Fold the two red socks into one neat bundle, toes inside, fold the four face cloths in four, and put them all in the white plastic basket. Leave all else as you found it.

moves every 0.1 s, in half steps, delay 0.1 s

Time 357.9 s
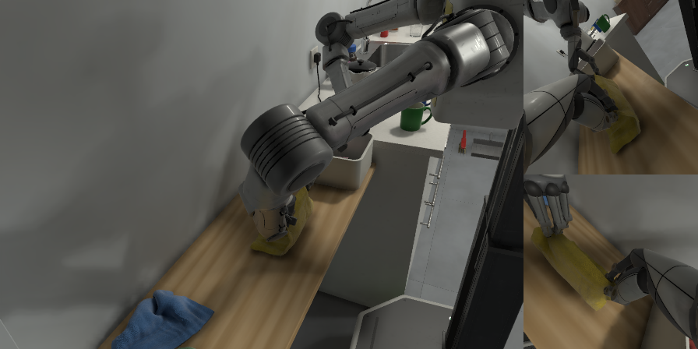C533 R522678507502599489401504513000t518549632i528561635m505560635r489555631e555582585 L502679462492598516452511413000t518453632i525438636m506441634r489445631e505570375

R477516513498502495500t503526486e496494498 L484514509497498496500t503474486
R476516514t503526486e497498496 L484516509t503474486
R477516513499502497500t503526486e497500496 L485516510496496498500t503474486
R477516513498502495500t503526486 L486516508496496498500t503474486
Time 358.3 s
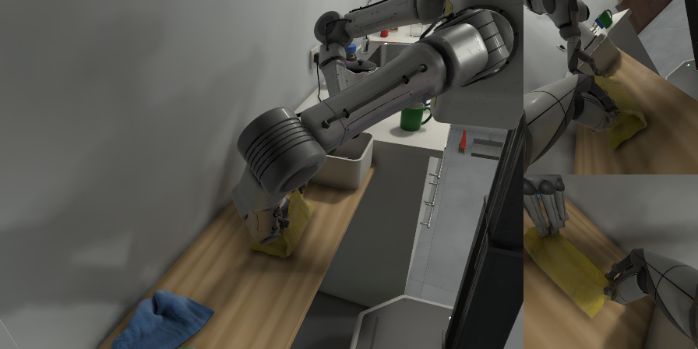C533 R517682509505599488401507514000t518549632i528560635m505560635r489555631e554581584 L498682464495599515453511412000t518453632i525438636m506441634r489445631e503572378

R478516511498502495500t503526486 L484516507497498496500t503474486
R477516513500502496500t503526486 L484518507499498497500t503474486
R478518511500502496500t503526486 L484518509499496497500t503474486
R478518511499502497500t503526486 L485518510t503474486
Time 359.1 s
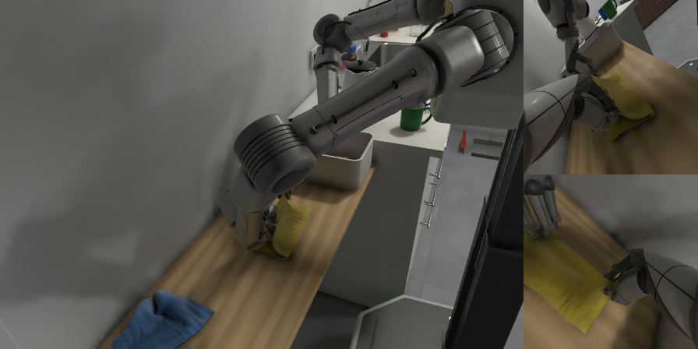C533 R507691514512598487402514517000t518549632i528560635m505559635r489555631e553583581 L491691467500599512457511410000t518453632i525438636m506441634r489445631e501580388

R481518510499502497500t503526486 L484520507498498499500t503474486
R484518507499502497500t503526486 L487518507499498497500t503474486
R487514507499502497500t503526486 L490514506498498499500t503474486
R490510506t503526486 L493510505498498499500t503474486
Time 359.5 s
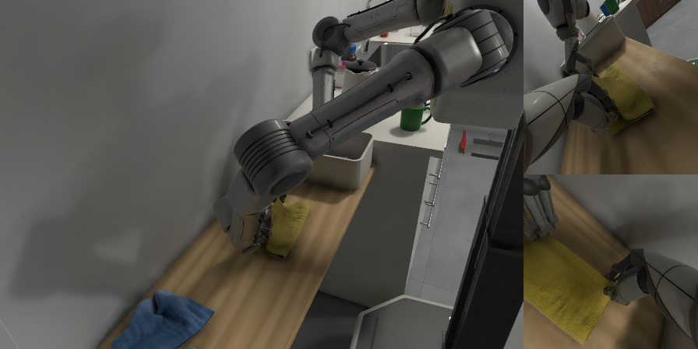C533 R503695516514598486403517518000t518549632i528560635m505559635r489555631e552585579 L487695468501599511459511410000t518453632i525438636m506441634r489445631e500583392

R495506504t503526486 L496506503t503474486
R501502503500500500500t503526486 Lt503474486
Rt503526486 Lt503474486
Rt503526486 Lt503474486
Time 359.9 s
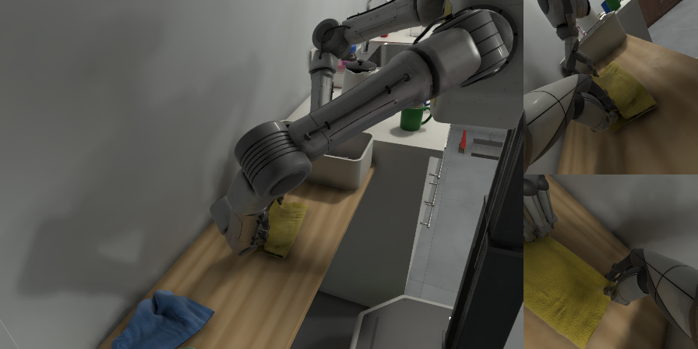C533 R501697516515598486403517518000t518549632i528560635m505559635r489555631e552585578 L486697469501599511459510409000t518453632i525438636m506441634r489445631e500584393

Rt503526486 Lt503474486
Rt503526486 Lt503474486
Rt503526486 Lt503474486
R504498502t503526486 Lt503474486
Rt503526486 Lt503474486
Rt503526486 Lt503474486
Rt503526486 Lt503474486
Rt503526486 Lt503474486
Rt503526486 Lt503474486
Rt503526486 Lt503474486
R504500502t503526486 L502500501t503474486
Rt503526486 L502502501t503474486
R504500502t503525487 L502502501t503475487i497520491
R502500501t501514493i495489496m501496498r500504500 Lt501485493i498513495m500503498r500496500
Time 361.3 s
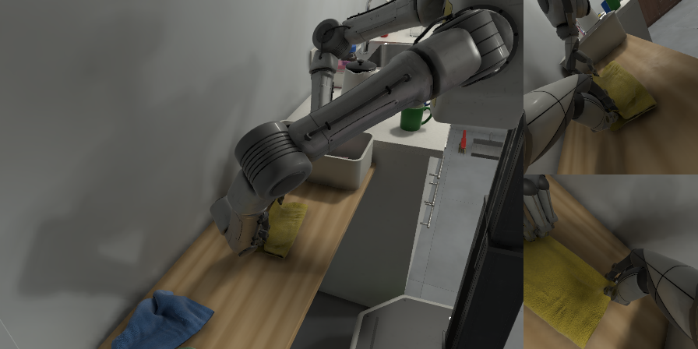C533 R501697516515598486403517518000t518549632i528560635m505559635r489555631e552586578 L486697469501599511459510409000t518453632i525438636m506441634r489445631e500585393

Rt498495500i496501499m501505500r500508500 Lt498504500i500500498m500494500r500489500
Rt497483502i498509500m501511501r500513500 Lt497516502i500493500m501489501r500490500
Rt497481502i498510500m500512501r500509499 Lt497518502i500492499m501489501r500491500
Rt497483502r500509500 Lt497515502i500492500m500492501r500493500
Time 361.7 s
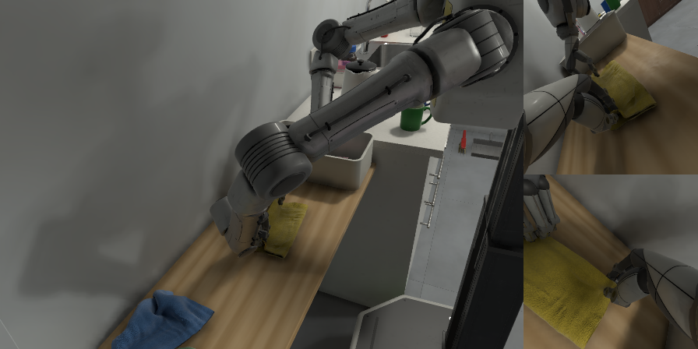C533 R501697516515598486403517518010t517540633i525565635m506567635r489565631e552586578 L486697469501599511459510409011t517461633i525434635m506433635r489435631e500585393

Rt499494501i499503500m500502500 Lt499505500i500497500m500498500
hold
R504498502t500502500i500499500 Lt500499500
R504498502502500505500
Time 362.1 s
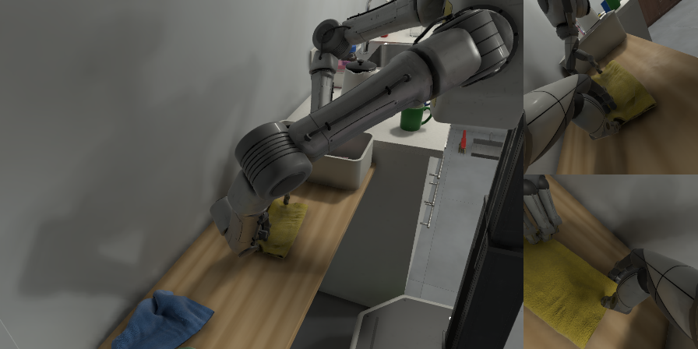C533 R501697516515598486403517518025t515530635i524571635m506571635r489571631e552586578 L486697469501599511459510409025t515470634i525429635m507429635r489429631e500585393

R504498502502500513500
R501496503502500517500 L500498500t500499500
R498496508503500520500 L496496495
R493498512503500520500e514520508 L493496492
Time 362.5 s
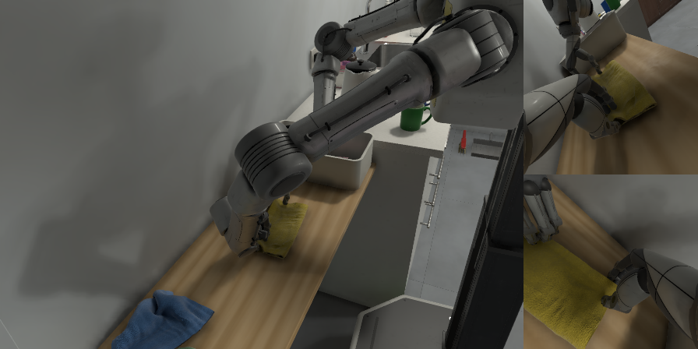C533 R501697517506599488402508518024t515531634i525570635m506571635r489571631e556590581 L486697469501599511459510409024t515470634i525429635m507429635r489429631e500585393

R489496512503500520500 L489494487
R486496513502500517500 L485494485
R485494515502500513500 L483492481
R485488515501500507500 L481488480
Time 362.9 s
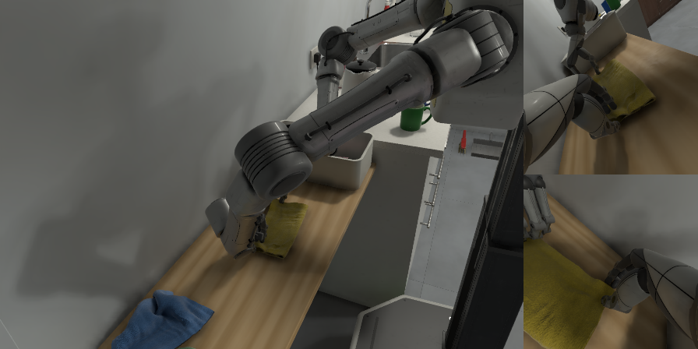C533 R498696519495599490402497518024t515531634i525570635m506571635r489571631e558593582 L483697466501599511459510409024t515469634i525429635m507429635r489429631e500584392

R488480514 L481478480
R490468510 L484468484
R494458506e492466511 L487458486
R498448504e489458512 L491448488
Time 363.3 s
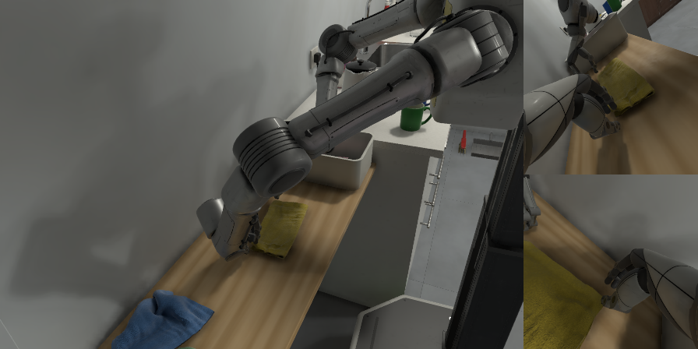C533 R494691522492599490402494518024t515531634i525570635m506571635r489571631e557589585 L479692462501599511459510409024t515469634i525429635m507429635r489429631e500579389

R503448504e491458513 L495446493
R502464501e493474505 L497466496
Re496490500
R502498501 L502498501
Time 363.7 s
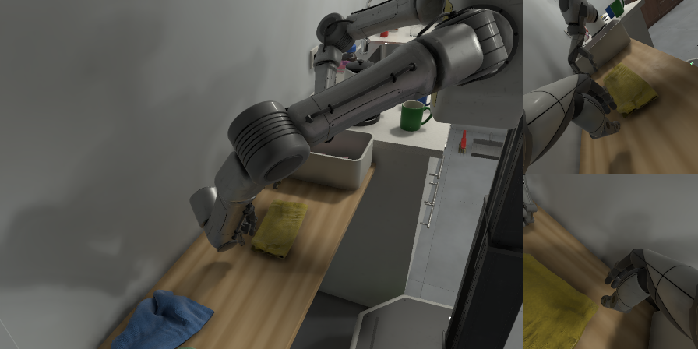C533 R494683522492599490402493518024t515531634i525570635m506571635r489571631e556583586 L477683460501599511459510409024t515469634i525429635m507429635r489429631e499573387

hold
hold
L504496500
R505496498502494501500 L503492495500496500500
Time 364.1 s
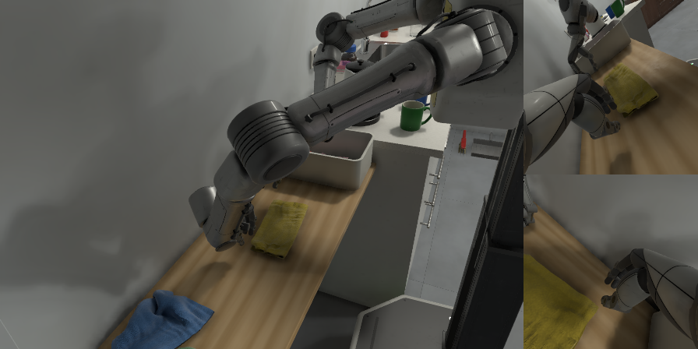C533 R494683522492599490402494518024t515531634i525570635m506571635r489571631e556583586 L477684461501599511459510409024t515469634i525429635m507429635r489429631e499573387

R507494492504488502500t500499500i500502500m500501500r500501500 L501488489498490499500
R508492486504482500500t499495500i500505500m500505500r500505500 L501484482498482499500
R508490482505476498500t500499500i500501500m500501500r500501500 L498480478498478499500t500502500i500498500m500498500r500497500
R507488479505472498500t499496500i500503500m500503500r500503500e483476489 L499476472496474498500t499504500i500496500m500496500r500496500
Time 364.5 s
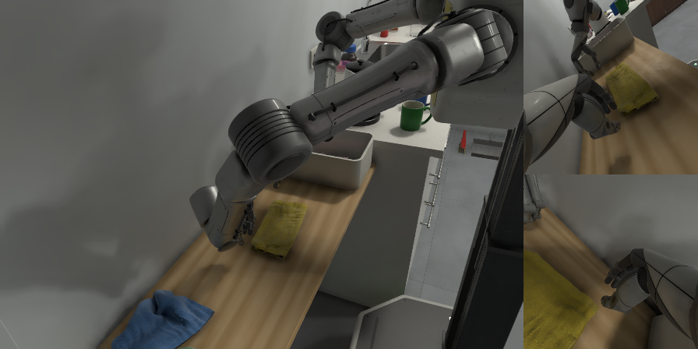C533 R495682520492599492401493508029t515528634i525573635m506573635r489574631e555581586 L476681458501600510468510406024t515469634i525429635m507429635r489429631e501570382

R508488477505470498500t500499500i500501500m500501500r500501500e482472488 L498474470496470498500
R511490476507468499500t499495500i500505500m500505500r500505500 L498472471496468500500r500498500
R511490476507468499500t500499500i500501500m500501500r500501500 L498474471497468501500
R510492478505470498500t499497500i500503500m500503500r500503500 L498474471498470499500
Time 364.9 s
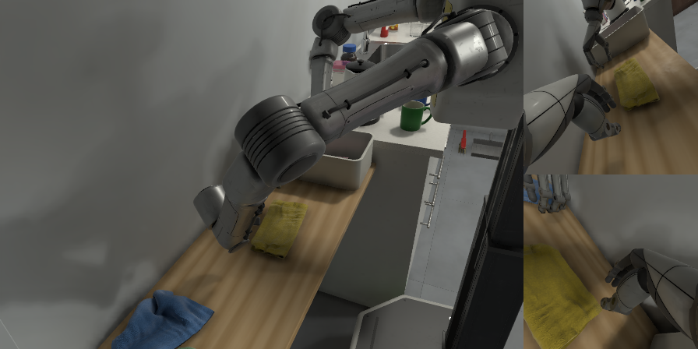C533 R496680515495600496401494486035t514525634i525576635m506576635r489577631e552576584 L475676451500600507489507401032t515473634i525425635m507425635r489425631e505565373

R508492477504472497500t500499500i500501500m500501500r500501500 L498478470498470499500
R508494477503472499500t499496500i500504500m500504500r500504500 L499480472498470499500
R509496480503472499500t499493500i500507500m500507500r500507500e489488487 L499482472498470499500
R509498480502472501500t498490500i500510500m500509500r500509500e491490488 L498482474499470502500
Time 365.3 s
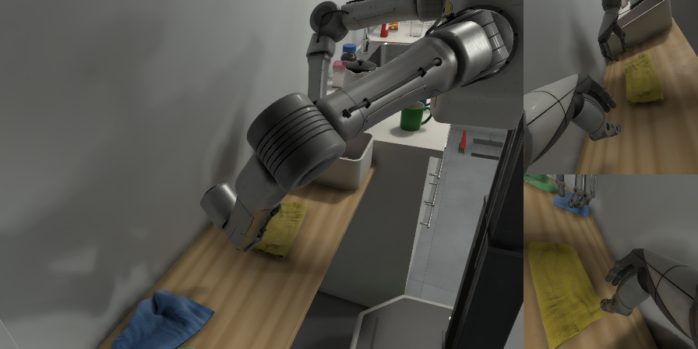C533 R498679510496600498406496465040t514523634i525579636m506579635r489580631e550573582 L474672445500600506511506401032t515473634i525425635m507425635r489425631e511562365

R507498479500474500500t500500499i500499500m500499500r500499500e492494489 L498482474499468502500
R508498477500474500500t500500499i500499500m500499500r500499500e496502491 L500486475500468500500
R508500477500474500500t500498500i500502500m500502500r500502500e498508492 L502486476500470500500
R508502477498472499500t499492500i500508500m500509500r500508500e498508492 L501488478499470502500
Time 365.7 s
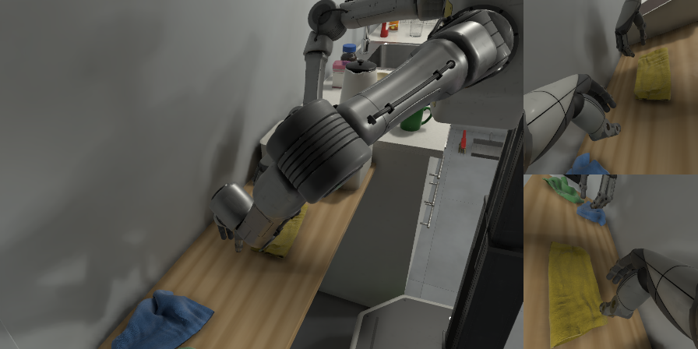C533 R499680505496600499415496447047t513519634i525582636m506582635r489583631e548572580 L473669439499600505534505406032t515473634i525425635m507425635r489425631e518563357

R508502477498472499500t500499500i500501500m500501500r500501500 L501488478499470502500
R506502476500472500500t500499500i500501500m500501500r500502500 L501488478502468501500
R508504473500474500500t499497500i500503500m500503500r500504500 L501488478502468501500
R507506474500474500500t499493500i500507500m500507500r500508500 L501490478501470503500
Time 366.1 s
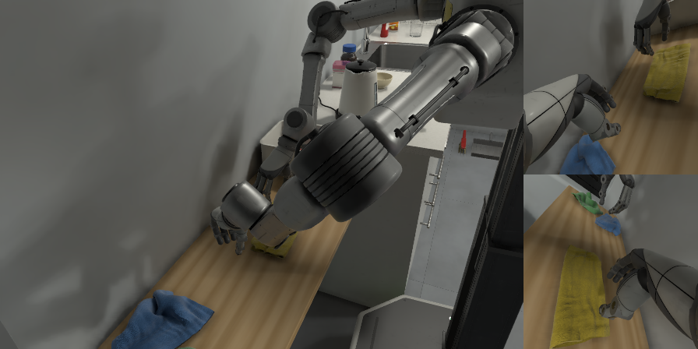C533 R500681500497600498427496431056t513515634i525587636m506587636r489587632e547573578 L473667434497600505554506416032t515473634i525425635m507425635r489425631e525566351

R507508474498474499500t500499500i500501500m500501500r500500499 L500490479499470502500
R506508476498474499500t500499500i500501500m500501500r500501500 L502490480500470500500
R507510479499476502500t499497500i500504500m500504500r500503500 L502490480502468501500
R506510481499478502500t499493500i500507500m500507500r500507500 L502490480501468503500
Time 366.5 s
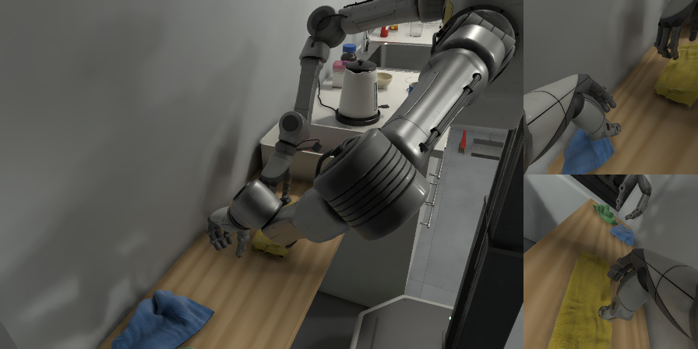C533 R501682494498600497442496419063t512511634i525591636m507591636r489591631e547577575 L472665430496600504571506430032t515473634i525425635m507425635r489425631e531568346

R506512481500480500500r500506500 L503490479499470502500
R505512482500482500500 L501490478500470500500
R506512485500484500500 L501492478500470500500
R506514489500486500500 L501492478499468502500
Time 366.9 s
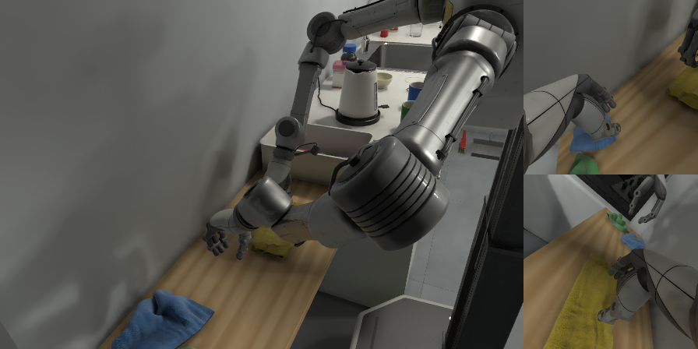C533 R501685490498600497454496411076t511505634i525597636m507597636r489598631e547581572 L472663425495600504585506448032t515473634i525425635m507425635r489425631e534569344

R505516491500488500500 L501490478499468502500
R503518495500490500500 L500490475499470502500
R503520499498494499500 L500490475500470500500
R502526501499496502500 L498492474500472500500
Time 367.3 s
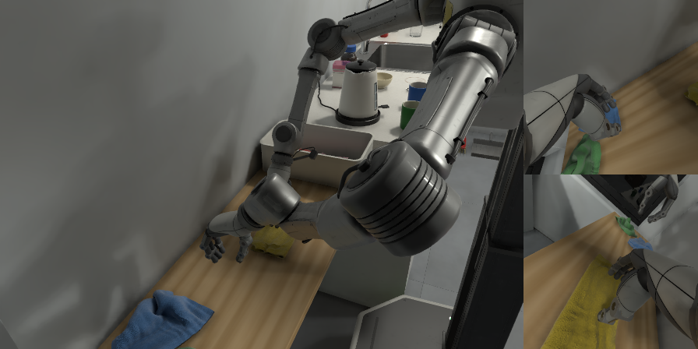C533 R502689489499600497462497408077t511504634i525597636m507597636r489598631e548585569 L471662419493600502595507469032t515473634i525425635m507425635r489425631e536569343

R502534501499496502500 L499492477500476500500
R503530499 L501492482499480502500
R504522500 L501494487499486502500
R504510502 L502496492500492500500
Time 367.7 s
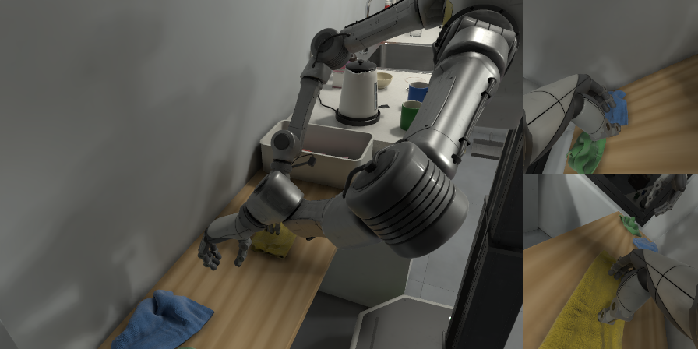C533 R502696488498600496464496407077t511504634i525597636m507597636r489598631e550592568 L470661415493600501599507485032t515473634i525425635m507425635r489425631e537569342

hold
R502498501
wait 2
R502500501
R502504501
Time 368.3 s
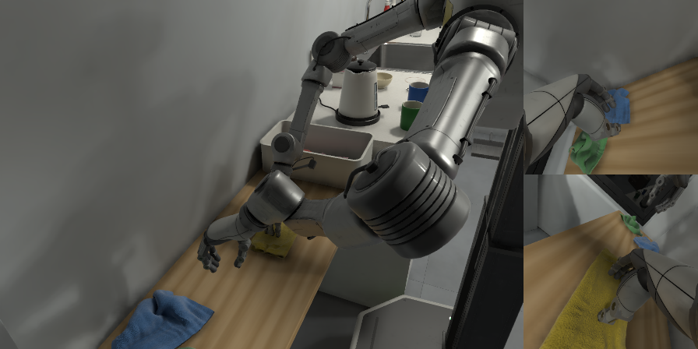C533 R502697489498600496464496407077t511504634i525597636m507597636r489598631e550593568 L470660414493600501599507487032t515473634i525425635m507425635r489425631e538569342

R502506501
R502504501
R502504501
R502506501
